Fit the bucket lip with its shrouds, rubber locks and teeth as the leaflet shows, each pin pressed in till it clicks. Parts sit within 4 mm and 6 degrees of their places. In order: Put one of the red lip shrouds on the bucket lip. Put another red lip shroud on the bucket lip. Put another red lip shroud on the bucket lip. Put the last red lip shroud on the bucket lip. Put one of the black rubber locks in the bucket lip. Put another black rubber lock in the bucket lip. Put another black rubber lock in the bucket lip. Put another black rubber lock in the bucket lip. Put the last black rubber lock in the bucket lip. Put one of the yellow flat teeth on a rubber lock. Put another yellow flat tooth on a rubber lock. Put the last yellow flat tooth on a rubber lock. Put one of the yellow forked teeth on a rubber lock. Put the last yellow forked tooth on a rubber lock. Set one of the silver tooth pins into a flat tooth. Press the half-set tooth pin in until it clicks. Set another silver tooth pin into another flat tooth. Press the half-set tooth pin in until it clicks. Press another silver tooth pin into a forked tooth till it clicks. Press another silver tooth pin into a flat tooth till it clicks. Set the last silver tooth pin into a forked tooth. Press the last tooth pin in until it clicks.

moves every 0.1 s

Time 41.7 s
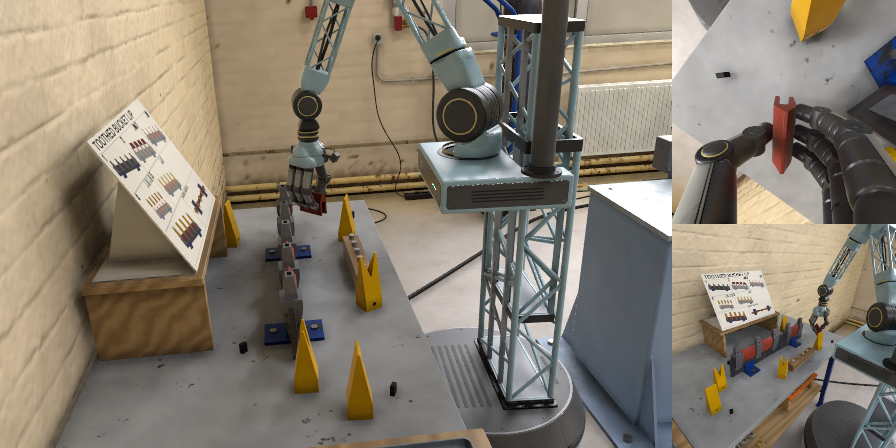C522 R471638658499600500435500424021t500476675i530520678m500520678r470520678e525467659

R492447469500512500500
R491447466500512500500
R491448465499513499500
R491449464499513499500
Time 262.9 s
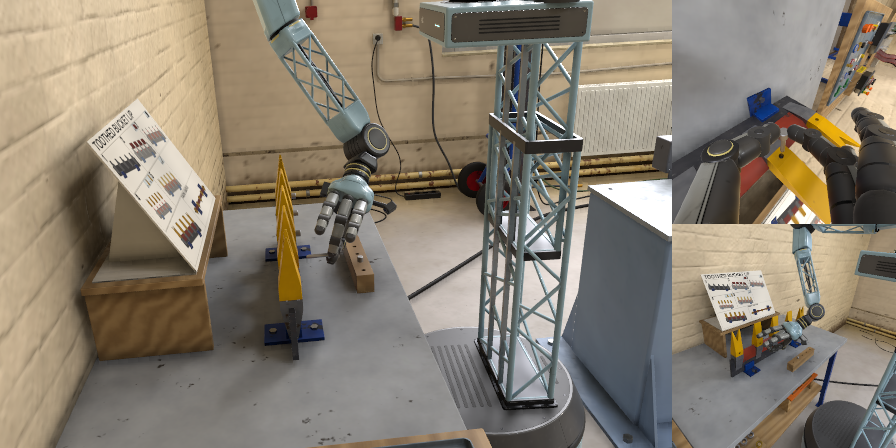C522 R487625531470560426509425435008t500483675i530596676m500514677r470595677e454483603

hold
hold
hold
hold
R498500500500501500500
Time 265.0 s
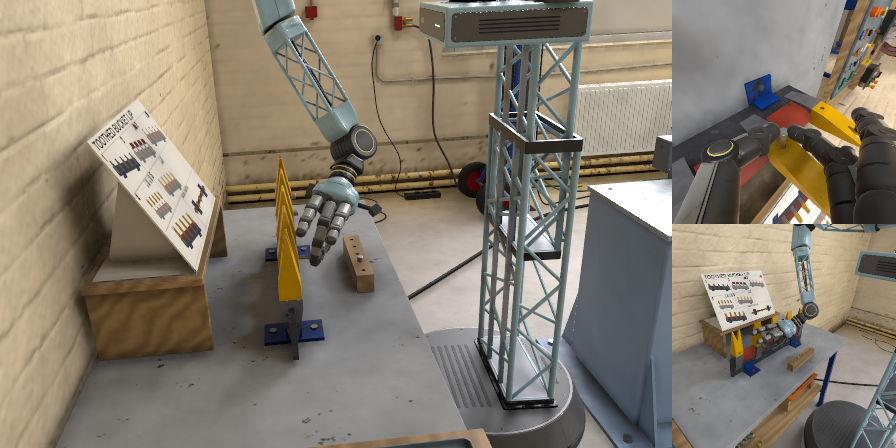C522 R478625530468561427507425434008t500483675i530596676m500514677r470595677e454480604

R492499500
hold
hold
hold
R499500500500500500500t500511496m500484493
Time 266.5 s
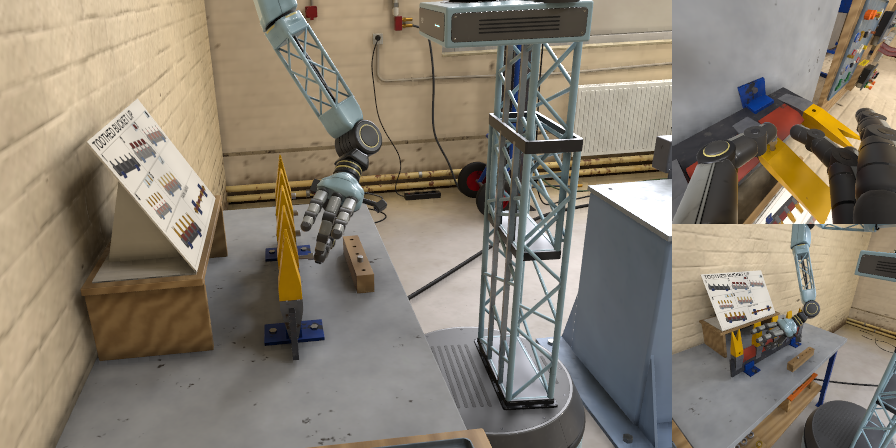C522 R481622527468561427507425434017t500478675i530604673m500519677r470601674e455478602

R492497497t500499501i500514490m500502501r500516489
R489500499i500509493r500513491
R487500499i500507494
R485500499t500498501
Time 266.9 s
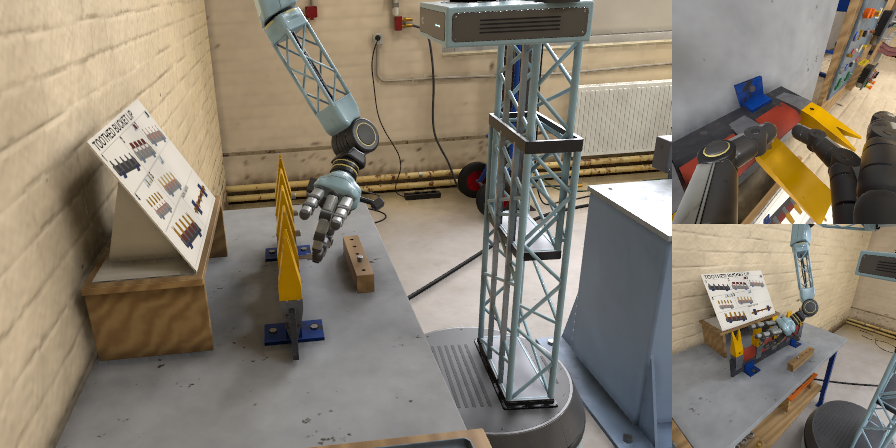C522 R480621527468561427506425434019t500478675i530616665m500521678r470619662e455476602

R483500498i500503497e499498507
R483500498i500502498
R483500499i500502498
Rt500498501i500502498
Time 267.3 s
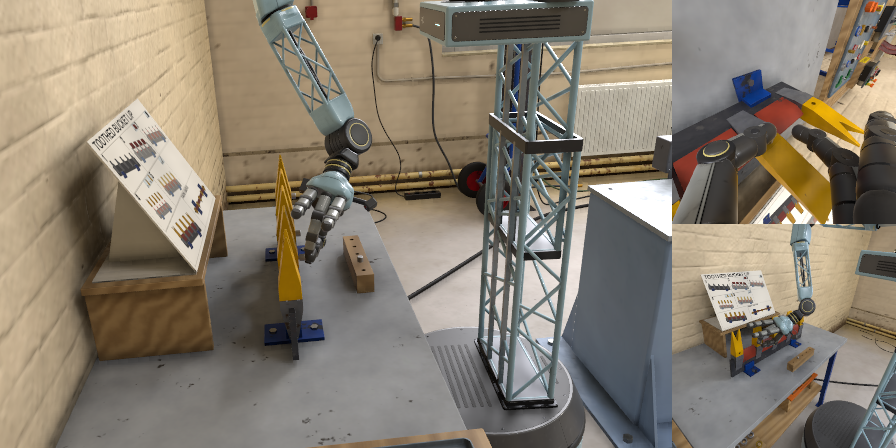C522 R475621526468561427506425434020t500478676i530614666m500521678r470621661e455475604

R490500499i500503497
Ri500505496
hold
hold
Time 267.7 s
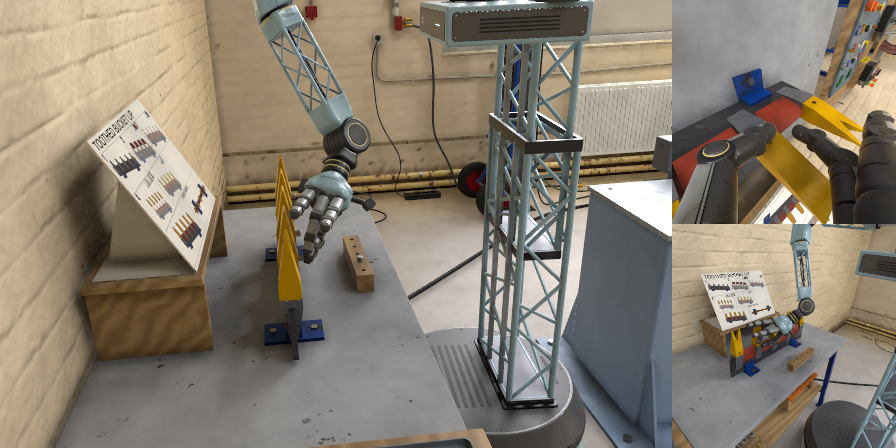C522 R475621526469561427506425434020t500478675i530613667m500521678r470621661e455475604

R499500500500500502500
R507501501501500502500t500497501i500503497
R511501502506498503500
R513501504511496503500t500499501
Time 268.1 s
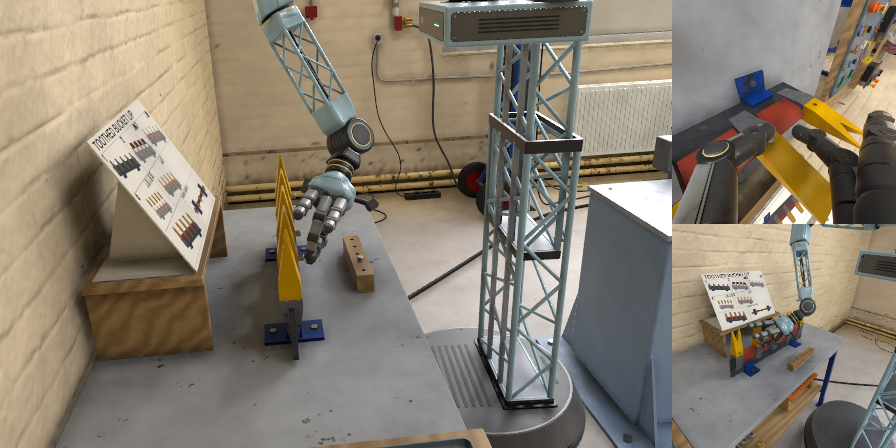C522 R477621527468563429507427432022t500476676i530612667m500521678r470621661e455474601

R510500503515495504500t500501500i500506495r500502498
R508501504517495503500r500503497
R502500504519494503500r500503497
R500501506520494503500
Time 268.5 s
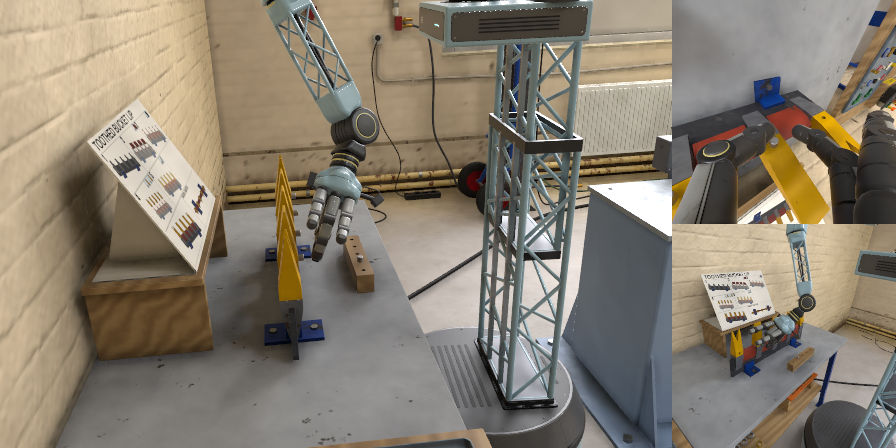C522 R480622529469575441516443419021t500476676i530613667m500521678r470623658e461462585

R497502507520493502500i500507495r500502499
R496503508520493501500
R493503509520493501500
R493503509520493501500i500505496
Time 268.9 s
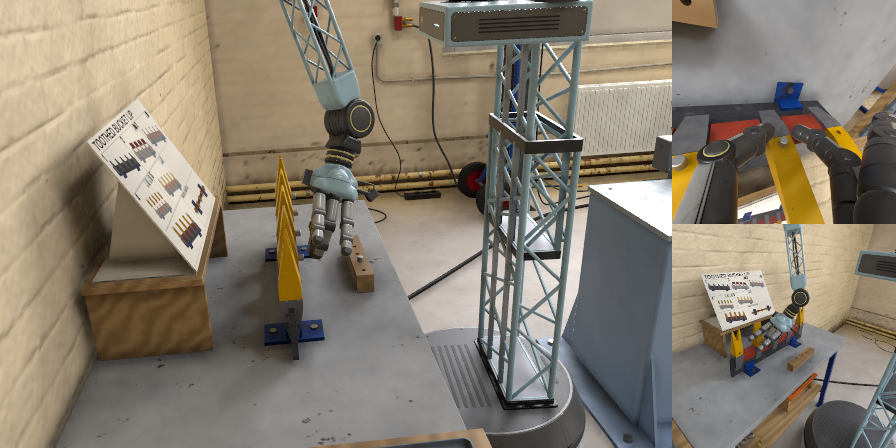C522 R479623532472587459526466410021t500476676i530617664m500521678r470624658e473450567

R493503509520492500500i500505496r500501499
R495503510520492499500i500505496r500502498
R496502511520492498500i500505495
R499502511520492498500
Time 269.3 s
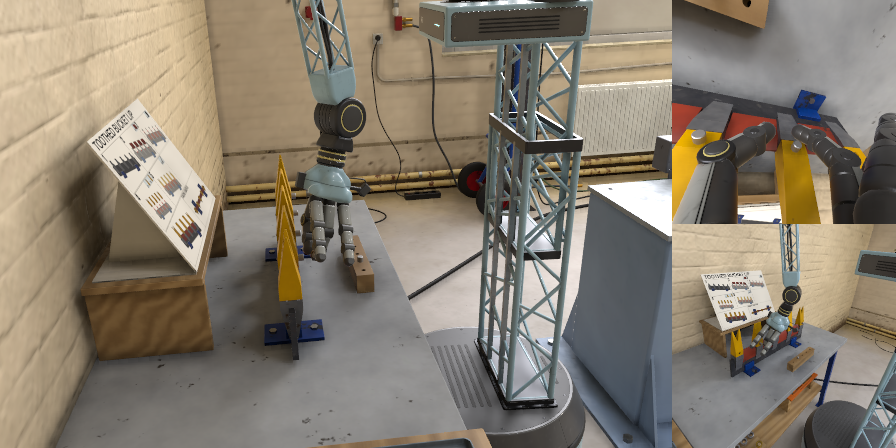C522 R477625537476595480537490408021t500476676i530622659m500521678r470623659e487444550

R500502510519491497500
R503503510519491497500
R505503512519491496500
R508503512519491495500
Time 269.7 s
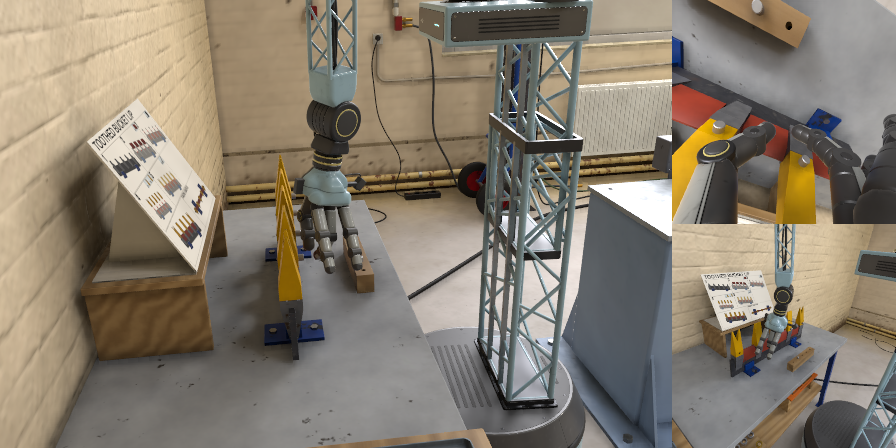C522 R477626541481598501549510413021t500476676i530624657m500521678r470623659e504443534

R508502511519491495500
R509502512518491494500
R510502512518491493500
R510503513518491493500
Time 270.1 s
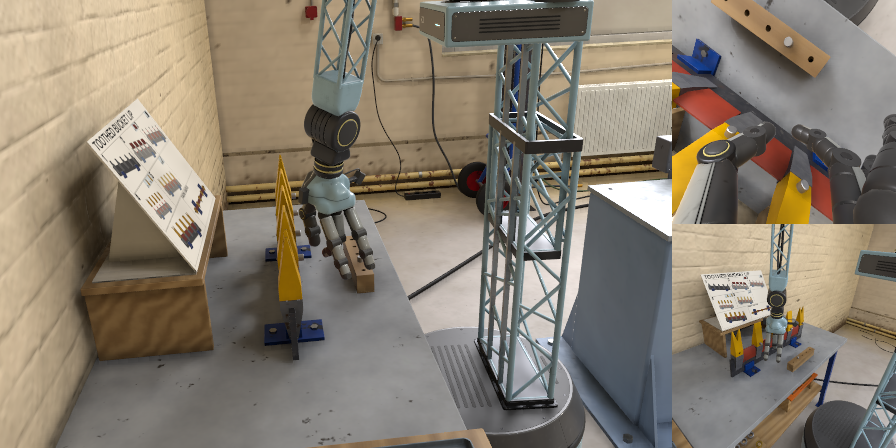C522 R481627546488597522561525425021t500476676i530625657m500521678r470623659e518448522

R510504512518491492500
R511504512517492492500e526525480
R510504511517492491500e520525484
R511505511516492490500e515526487
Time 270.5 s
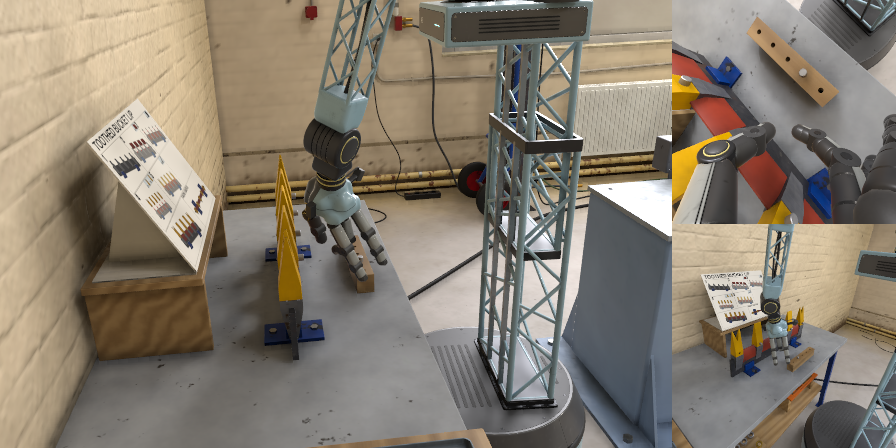C522 R485628551494590543572533439021t500476676i530625657m500521678r470623659e528457515

R511506510516492489500e507527491
R511507511516493489500
R511507511516493489500
R512507510515493488500
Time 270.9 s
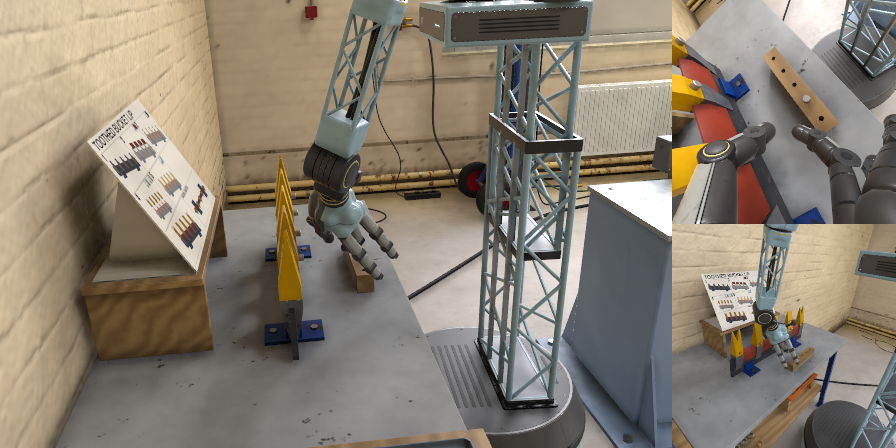C522 R490630556502579561583533455021t500476676i530625657m500521678r470623659e530467512

R512507509515494487500
R512508510515495487500
R512509510514495487500
R512509510514495486500
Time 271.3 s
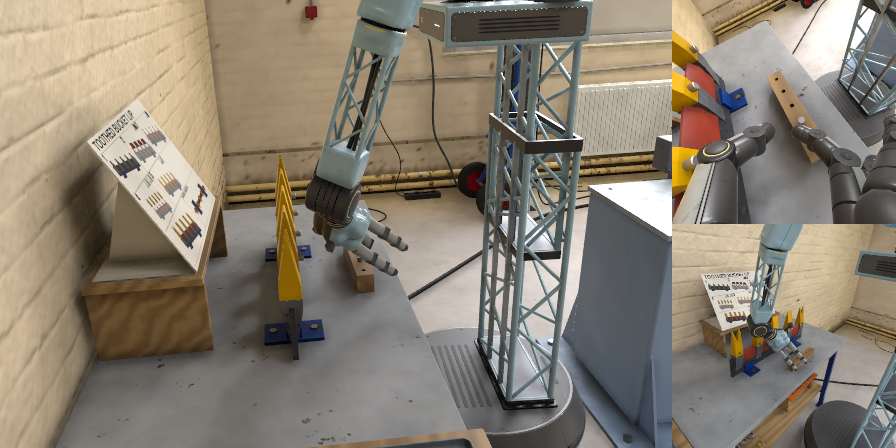C522 R495633560508564576591525469021t500476676i530625657m500521678r470623659e529480511

R512509509514496486500e496538502
R511509510513497486500e496539503
R511508508511498487500
R509507508510498488500
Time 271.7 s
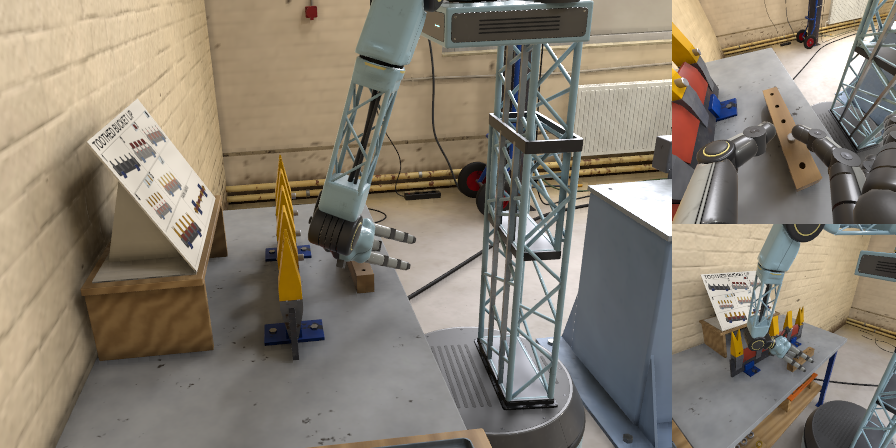C522 R500636564515547587596512477021t500476676i530625657m500521678r470623659e527494513

R507506506508498491500
R505504505506499494500
R503502502503500497500
hold
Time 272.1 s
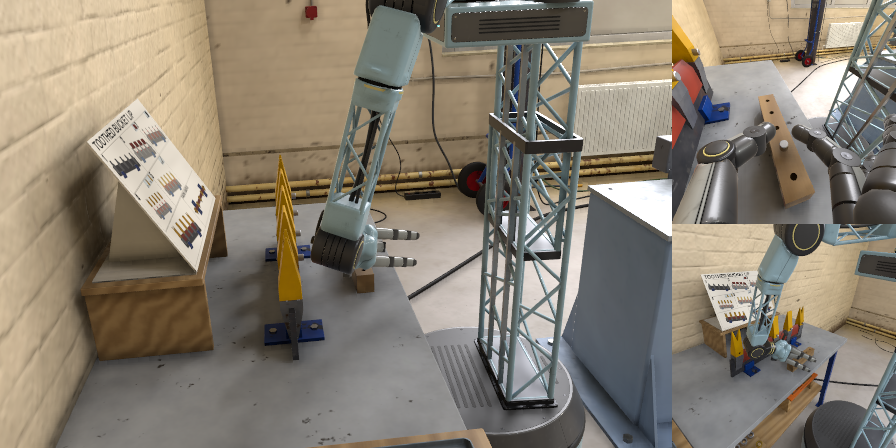C522 R502637566518538591598505479021t500476676i530625657m500521678r470623659e525501514

hold
hold
hold
Re491498504
Re485496507
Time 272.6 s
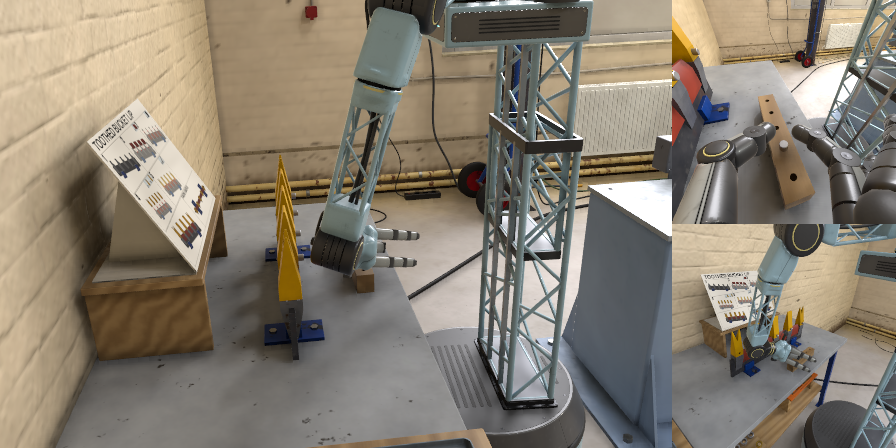C522 R502637566518538591598505479021t500476676i530625657m500521678r470623659e524501515

Re481496509
R500502501e485498508
R500506501e490506506
R500511500
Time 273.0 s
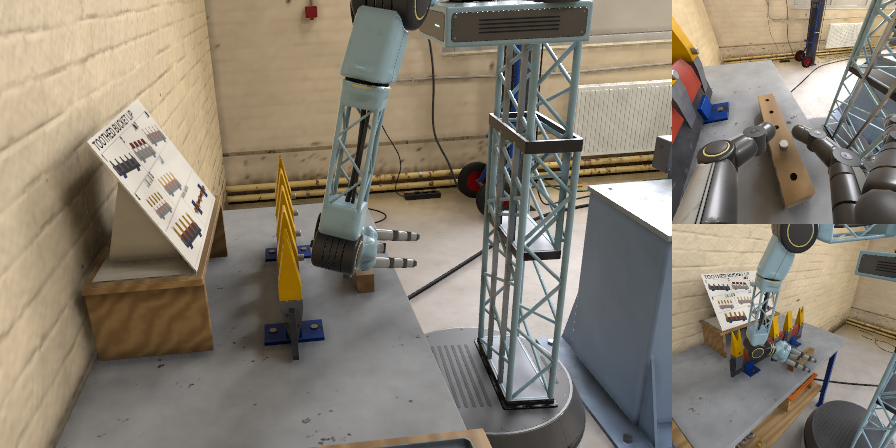C522 R502638566518538591598505479021t500476676i530625657m500521678r470623659e518501518

R500515501
R500516500
R500514501
R500510500
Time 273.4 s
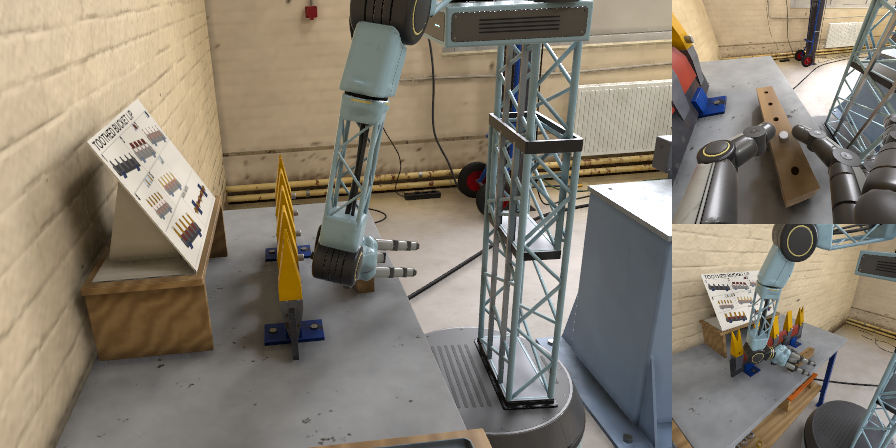C522 R502644566518538591598505479021t500476676i530625657m500521678r470623659e518507519

R500505500
hold
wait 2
Rt500504500m500497500r500502498
Rt500506500m500495500
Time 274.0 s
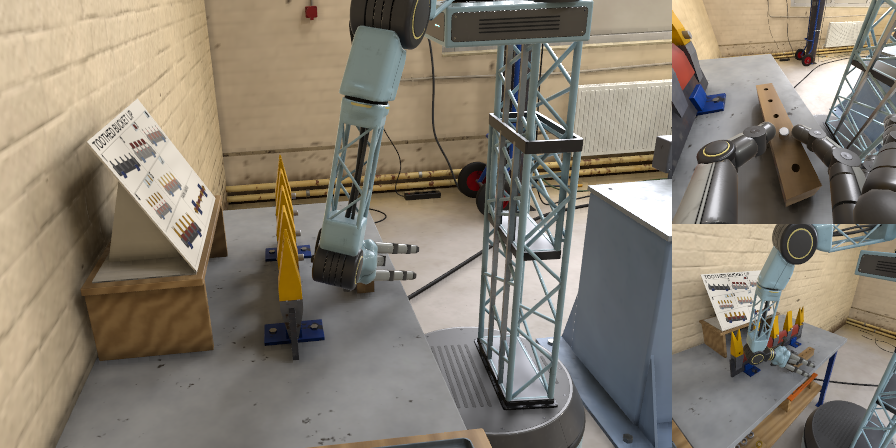C522 R502646566518538591598505479020t500477676i530625657m500520678r470623659e518508519

Rt500506500m500495500
Rt500506500m500495500
Rt500503500m500498500
Rt500506497i500498502m500490496r500502498
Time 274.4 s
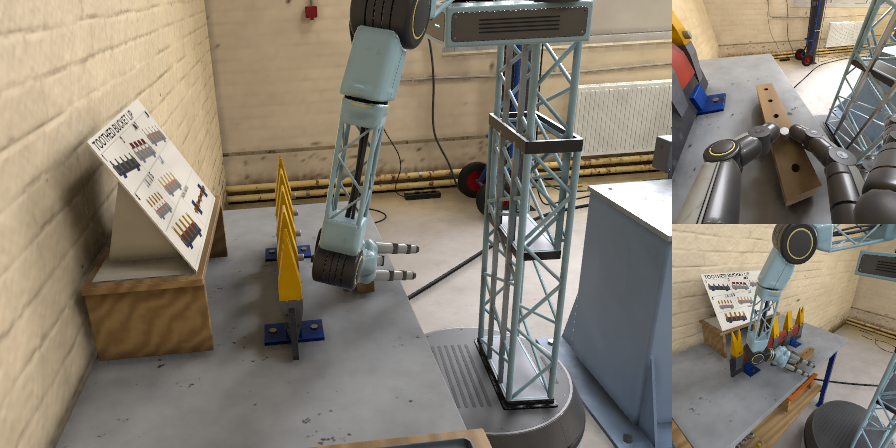C522 R502646566518538591598505479011t500482677i530625657m500517679r470622660e518508519

Rt500513494i500495505m500479490r500498501
Rt500519491i500493506m500471485r500494504
Ri500492506r500493506
R500497500i500492506m500472486r500495504
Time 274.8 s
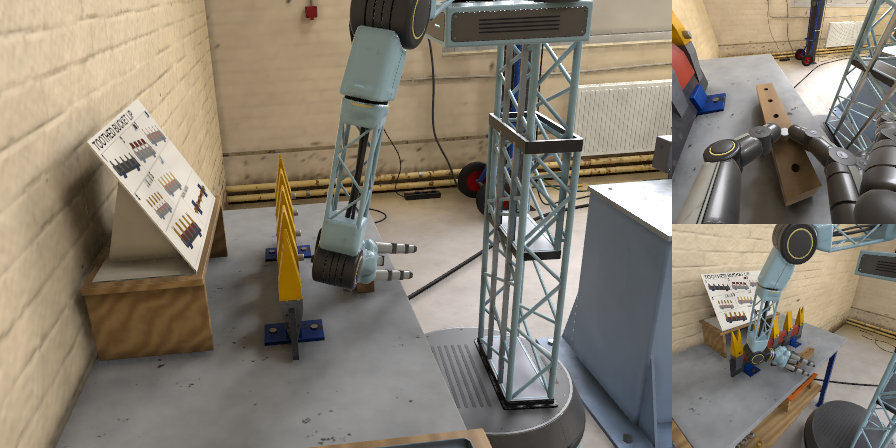C522 R502646566518538591598505479008t500484675i530617663m500515677r470613667e518508519

R500494500i500492506r500497502
R500491500i500492505r500497502
R500489501i500492505r500497502
R500486500i500492505r500497502
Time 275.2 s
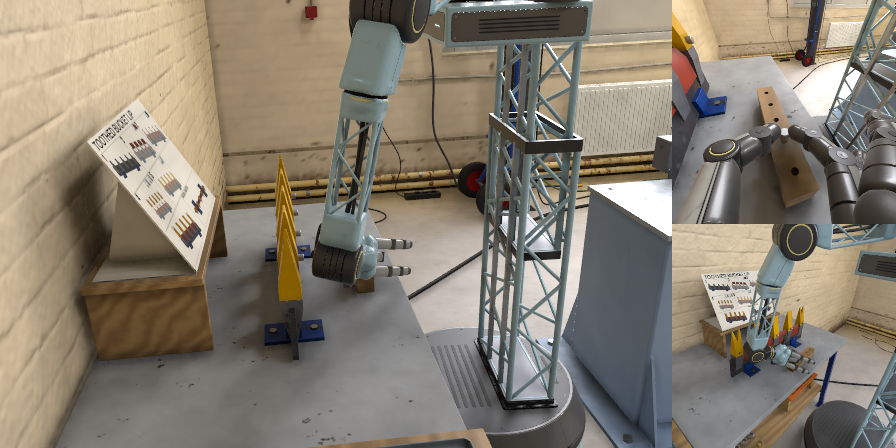C522 R502643566518538591598505479008t500484675i530608670m500515677r470609669e518505519

R500484500i500492505
R500483500i500492505
R500483500
R500483500e503485496
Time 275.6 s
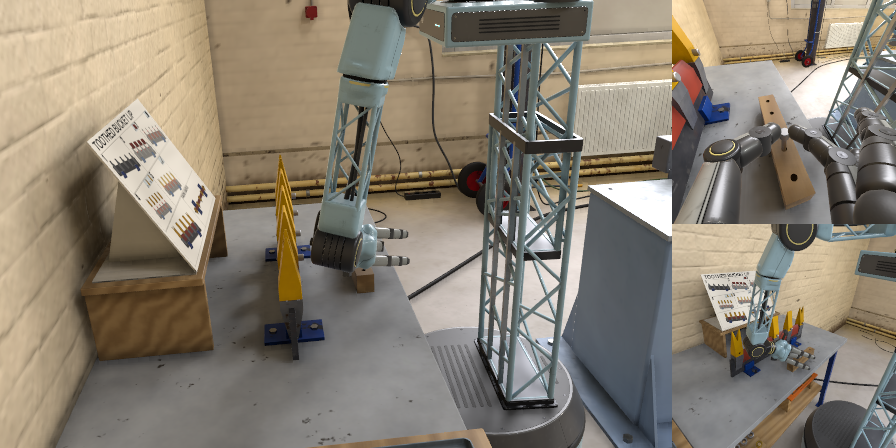C522 R502636566518538591598505479008t500484675i530599675m500515677r470607671e517498518

R500483499500500501500i500499500
R500485497498500504500
R500486495495501507500
R499488493493502511500i500498500
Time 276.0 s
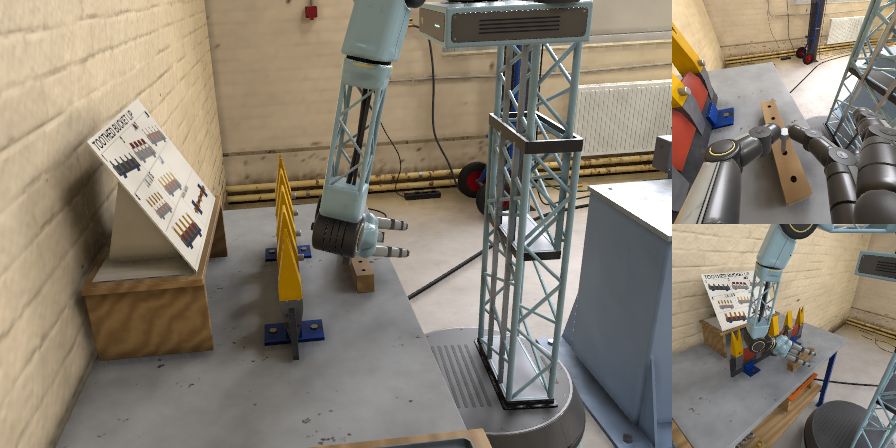C522 R502630565516542589597509478008t500484675i530598675m500515677r470607671e520490516

R499488489491503513500
R499491485489503515500
R499494481488503516500
R499497479487504516500
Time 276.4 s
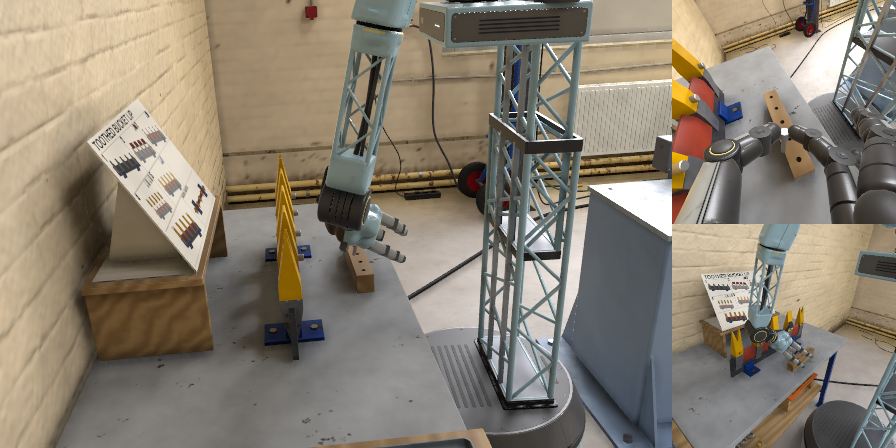C522 R501627559510557582593524472008t500484675i530595676m500515677r470607671e525477513

R498499477487505515500
R497500476487506515500e520476494
R497500475486506515500
R497498475486506514500
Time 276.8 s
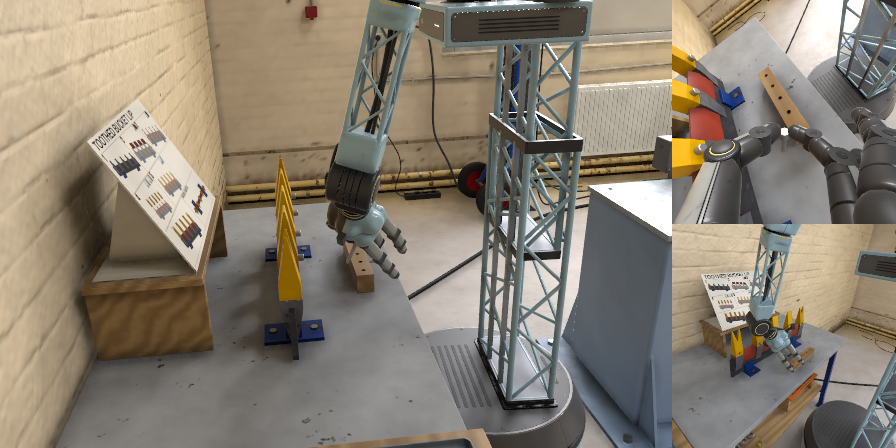C522 R500627549502572570584537460008t500484675i530595676m500515677r470607671e533467511

R497497476486506513500
R496496477485507513500
R496494476485508513500
R496492476485508512500
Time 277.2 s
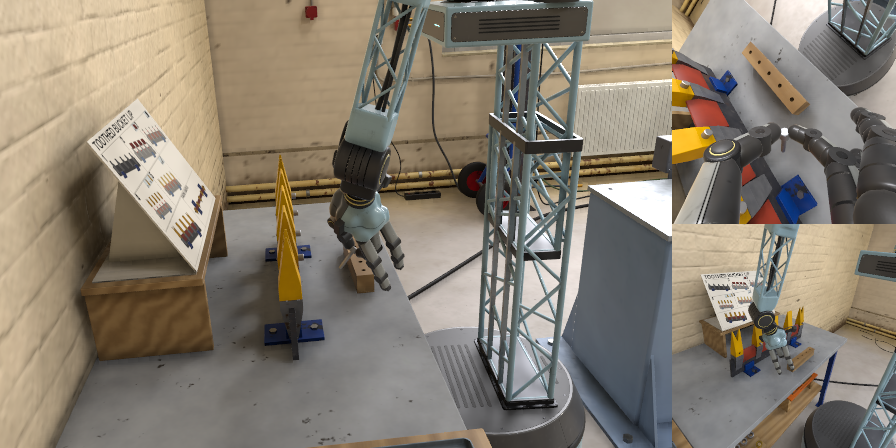C522 R498626539494584554571542444008t500484675i530595676m500515677r470607671e539459510

R496491477484508511500
R495490478484508511500
R495490477484509510500
R497492477484509509500
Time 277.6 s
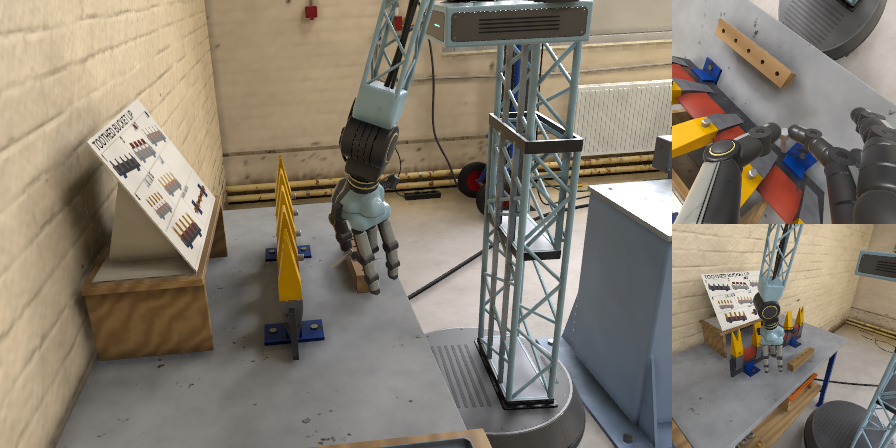C522 R497623529486592536558537427008t500484675i530595676m500515677r470607671e544450511

R497494477483509509500
R499496477483509508500
R501497477483509508500
R502499477483509507500
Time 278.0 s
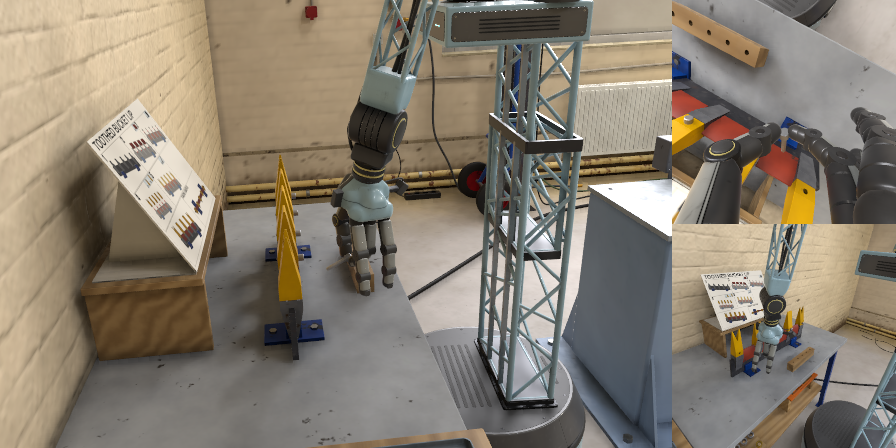C522 R496621519479596517543525413008t500484675i530595676m500515677r470607671e546444512

R502501476483509506500
R503503476482510505500
R503504477482510504500
R502504478481509504500
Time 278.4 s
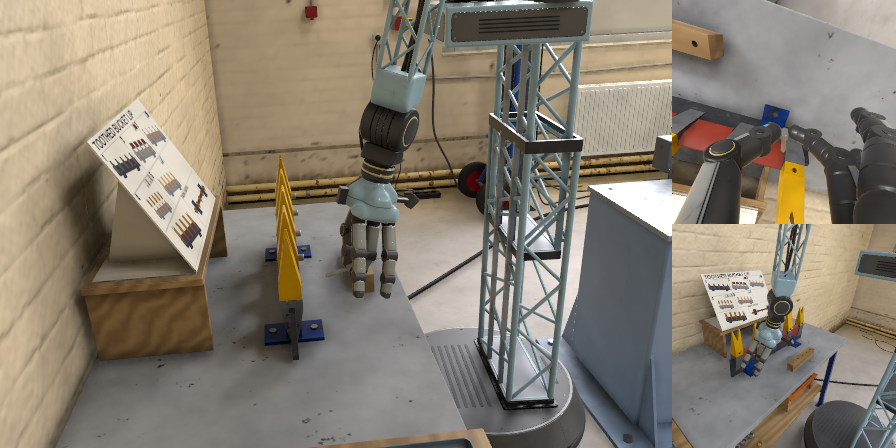C522 R497622509473596497530505405008t500484675i530595676m500515677r470607671e545444513

R500504479481509503500e471502509
R497504482481509502500e463505512
R493503485482509501500e459508514
R490502490484507501500e458508516
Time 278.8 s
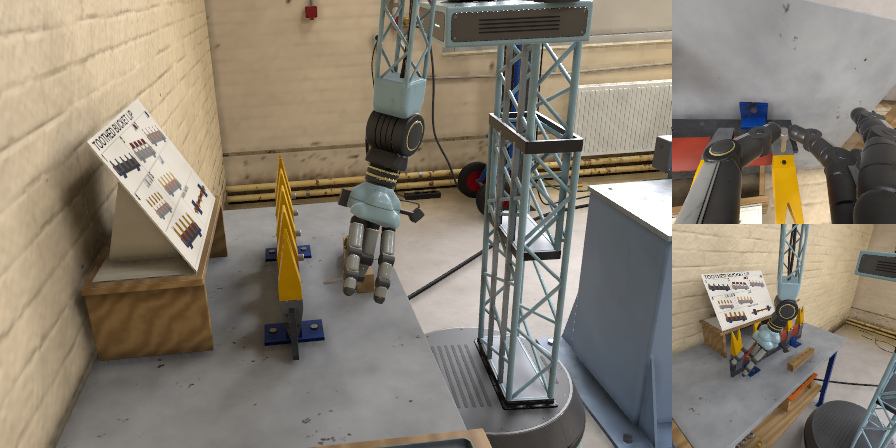C522 R496624501468592477517482403008t500484675i530595676m500515677r470607671e533445516

R488502492486506501500
R485502495490504500500
R485502496494502500500
hold
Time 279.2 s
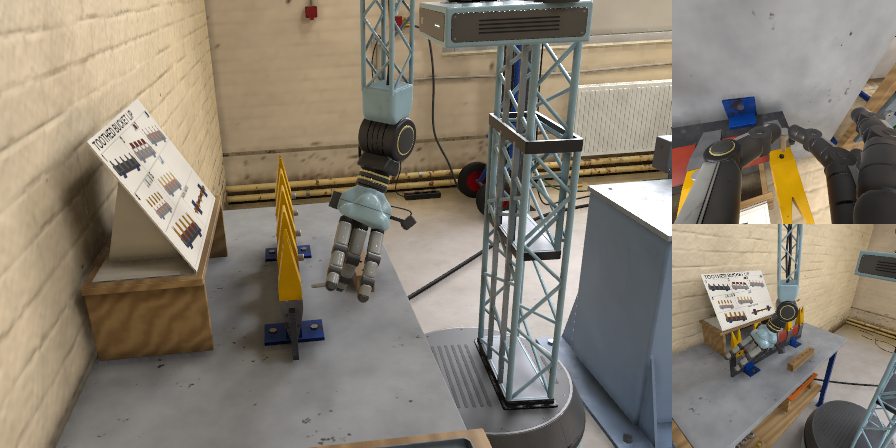C522 R490624498465588467511469406008t500484675i530595676m500515677r470607671e521448521

hold
R501499500
hold
hold
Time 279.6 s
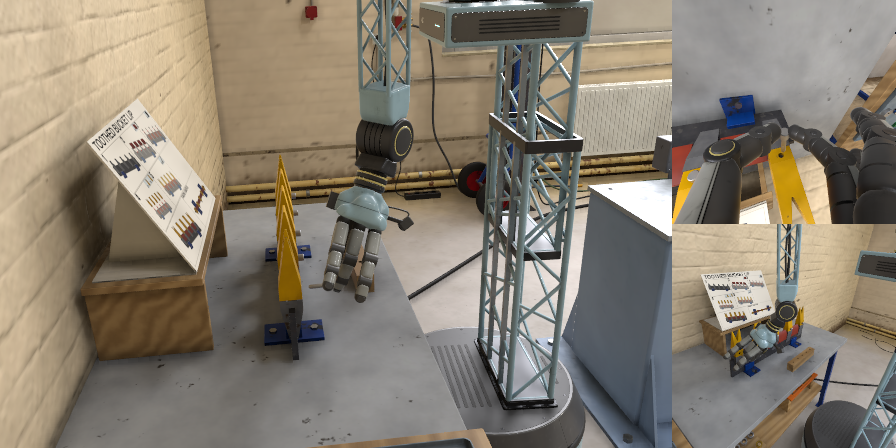C522 R490624498465587466511468406008t500484675i530595676m500515677r470607671e520448521

R498500501499500500500
R496500501499501500500
R494500501
R494500500500502499500
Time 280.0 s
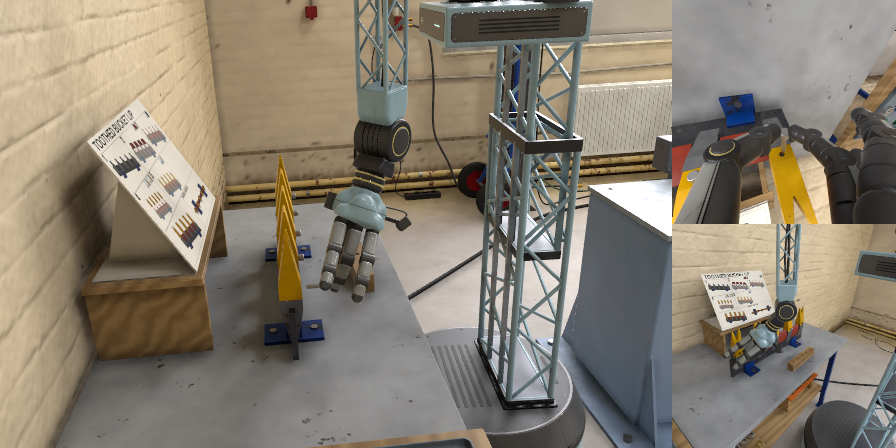C522 R489624498465587466510467406008t500484675i530595676m500515677r470607671e519448522

R495500500
hold
R497500500
R496500499
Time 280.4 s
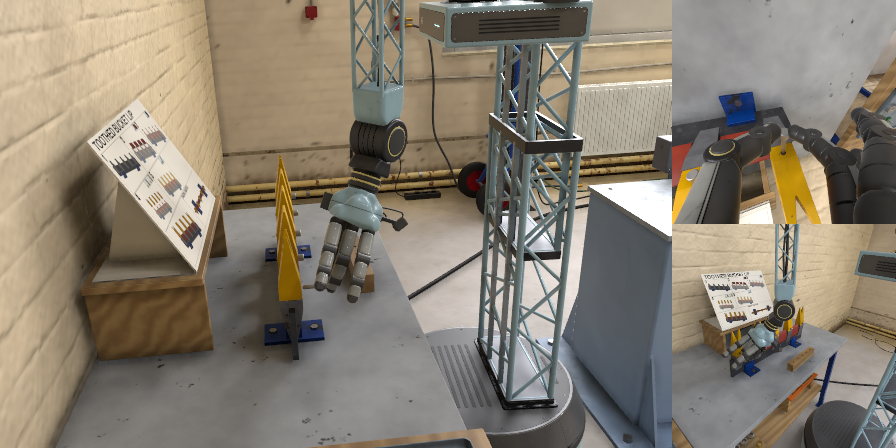C522 R487624498465588466509467406008t500484675i530595676m500515677r470607671e518448523

R494499500
R494499500
R494499500
R494500500
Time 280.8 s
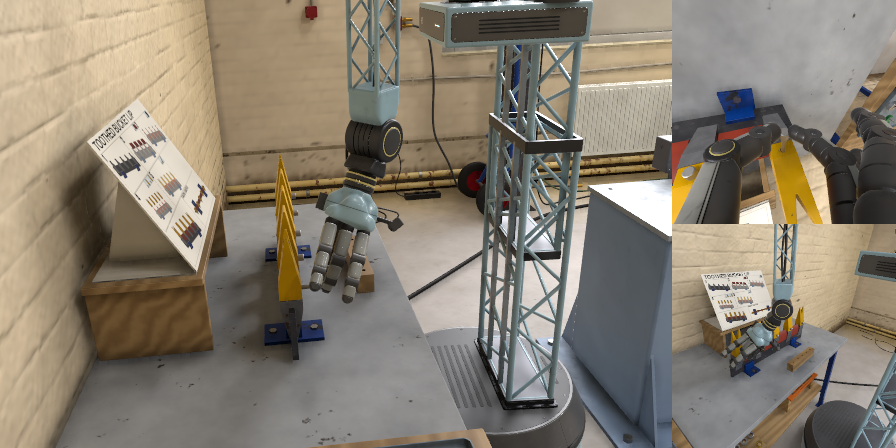C522 R484624497465587466509467406008t500484675i530595676m500515677r470607671e516448523

R493500500
R494500500
R494500500
R494500500
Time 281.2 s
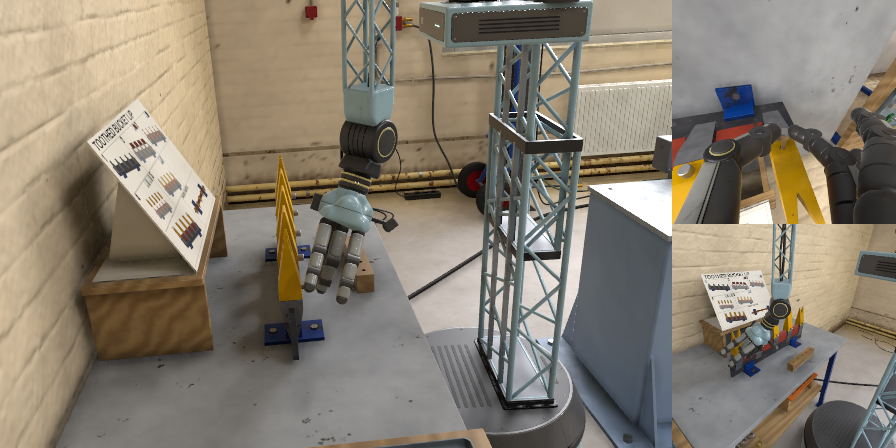C522 R482624497465588466509467406008t500484675i530595676m500515677r470607671e515448524

R493499499
R492499499
hold
hold
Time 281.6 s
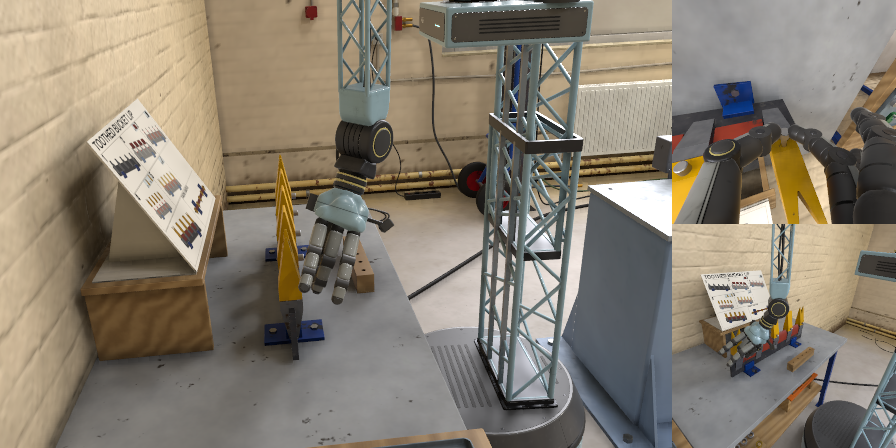C522 R480624497465588466509467406008t500484675i530595676m500515677r470607671e514448525

hold
Rt500509496m500485494
R499500500t500501500m500499500
R500500500t500499500m500501500
R501500500
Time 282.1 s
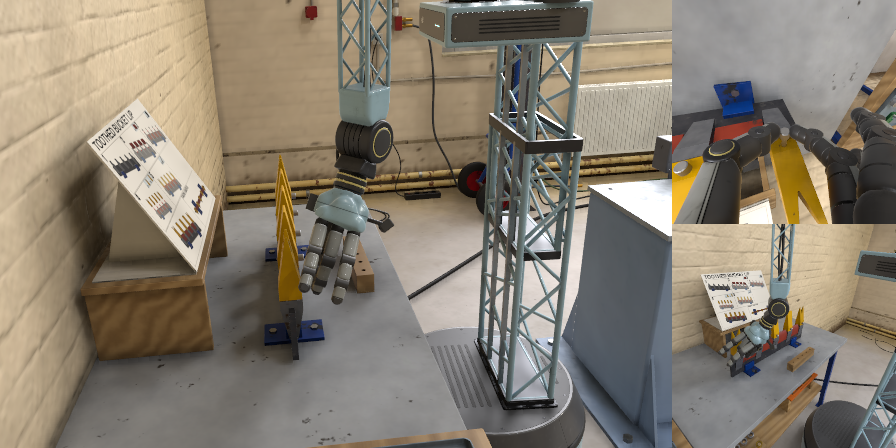C522 R480624497465588466509467406011t500483676i530595676m500517678r470607671e514449525

R505499500t500499500
R510499499t500499500m500500499
R512497494t500496499m500503499
R510496490
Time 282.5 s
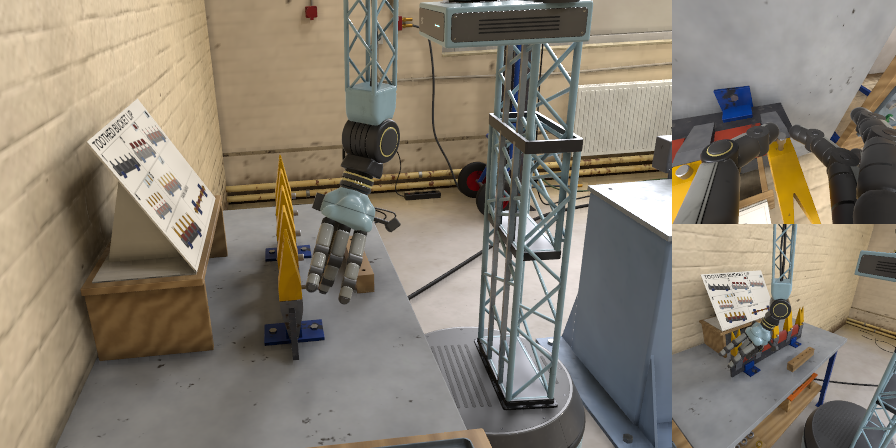C522 R484624496465587466509467406015t500480675i530595676m500518677r470607671e516448524

R505495488t500496500i500512494r500507495
R502496488i500517491m500501501r500510493
R496497492i500517490m500501501r500510493
R492499497i500515489r500509493
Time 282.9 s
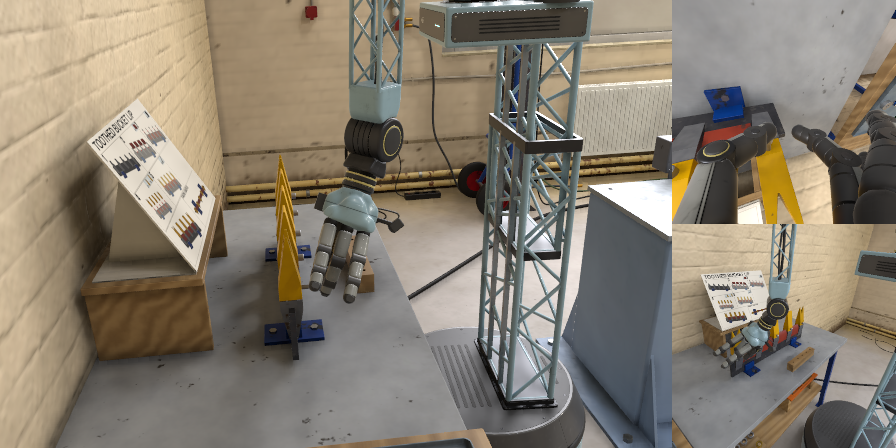C522 R484622492465588466509467406020t500478675i530612666m500521678r470617664e519447522

R489500500i500513491r500506495
R487500500t500499501r500505496
R485500499t500498501r500504496
R482500499
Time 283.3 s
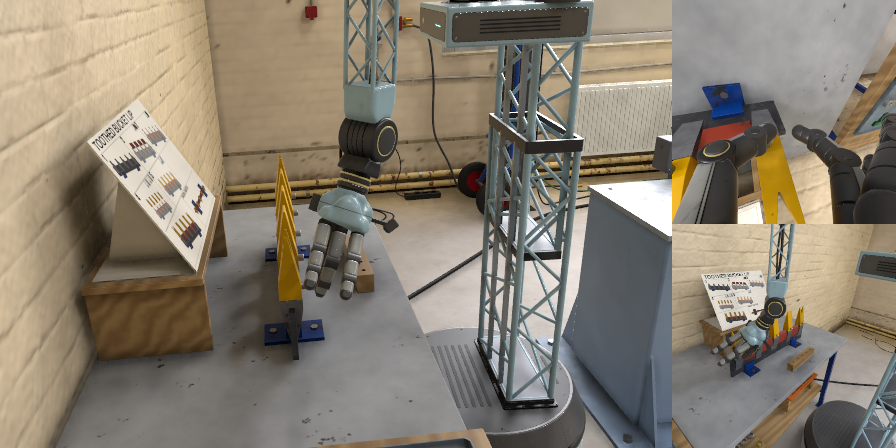C522 R481622491466588467508468406019t500479675i530623658m500521678r470622659e518447523

R482500498t500497501
R483499499
Rt500496501
R491500500
Rt500496502
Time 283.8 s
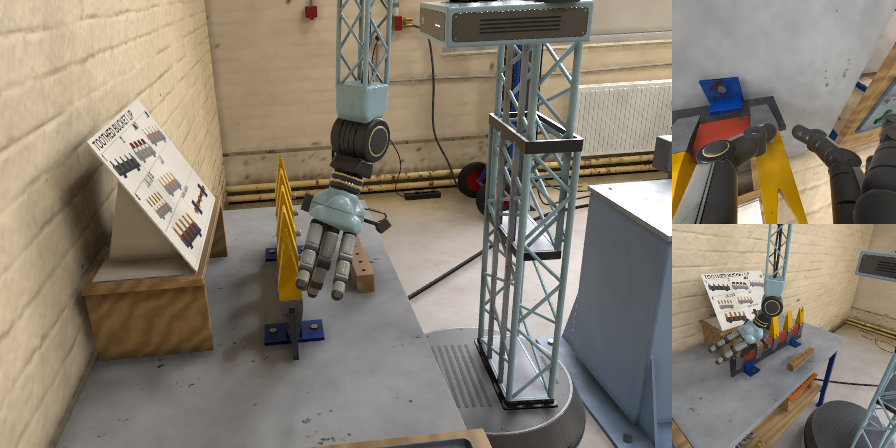C522 R479622491466588467508468406020t500478675i530623658m500521678r470623658e516447524

hold
Rt500496502
R495500500t500491502i500501499m500504500r500501500
R502500501t500486502m500507500
R514501502t500481501m500510500
R528501504t500478500m500511500
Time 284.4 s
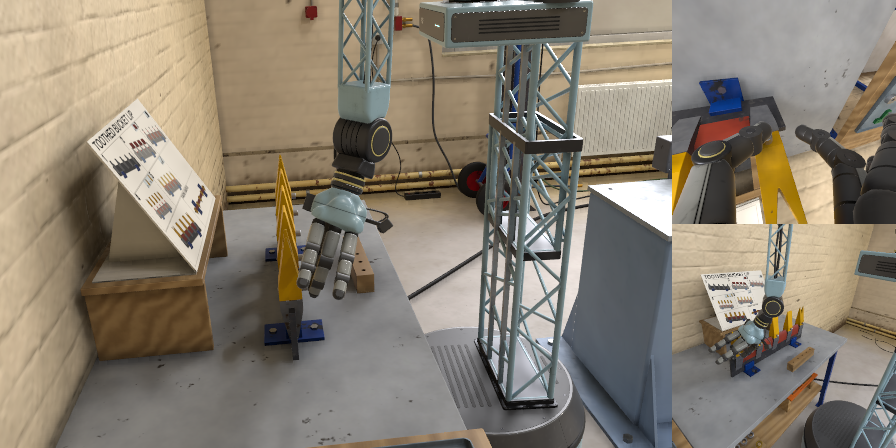C522 R480622491465588467508467406036t500468677i530624657m500527678r470624657e517447523

R540500504t500485499m500512500
R542499503t500494499m500510500
R538500503t500500499
R529501502t500502500
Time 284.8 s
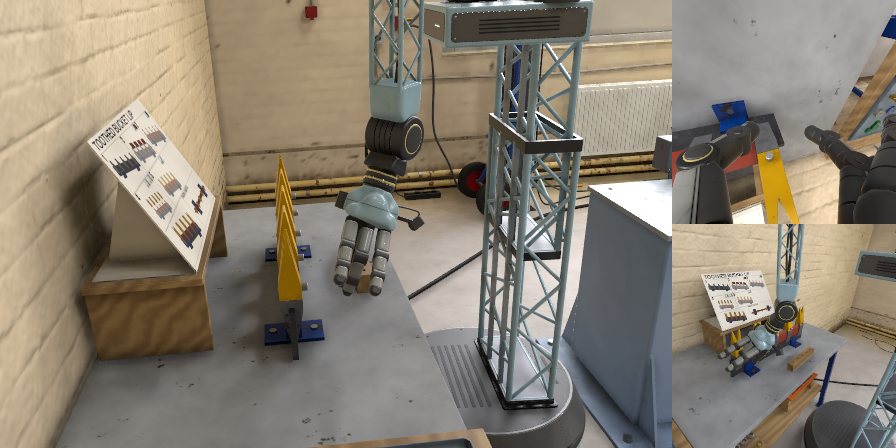C522 R496622493465587466509467406061t500455676i530624657m500539678r470624657e527446519

R518501503t500502500r500500499
R508500501
Rr500501499
hold
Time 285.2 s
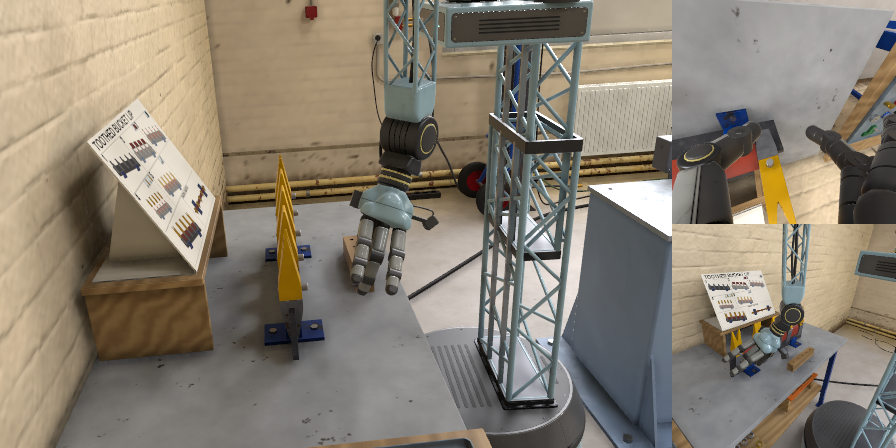C522 R500622493465587466509467406060t500457676i530624657m500540678r470624657e530446517

hold
hold
hold
hold
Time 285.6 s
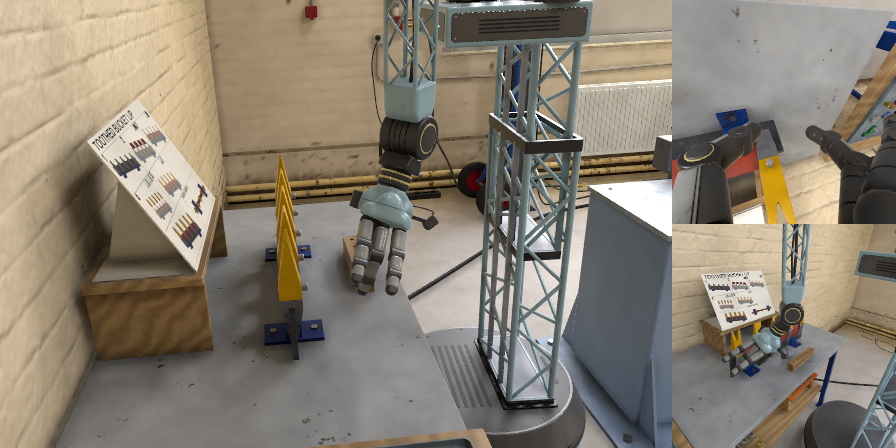C522 R500622493465587466509467406060t500457676i530624657m500540678r470625656e530446517

hold
hold
hold
hold
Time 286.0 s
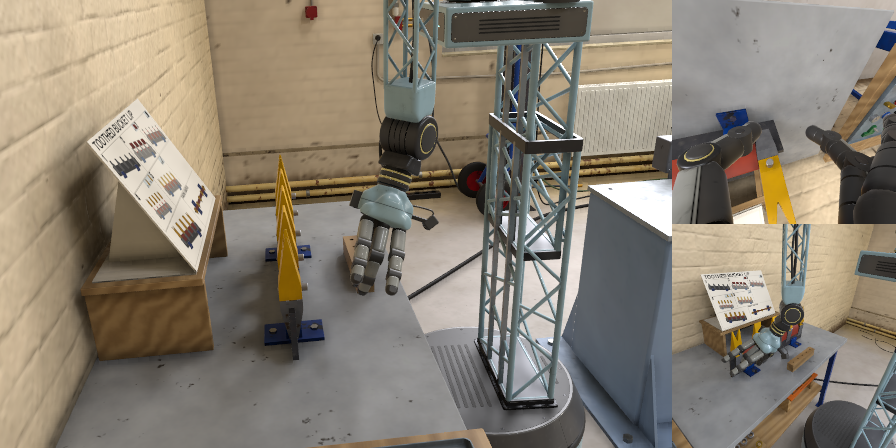C522 R500622493465587466509467406060t500457676i530624657m500540678r470625657e530446517

done
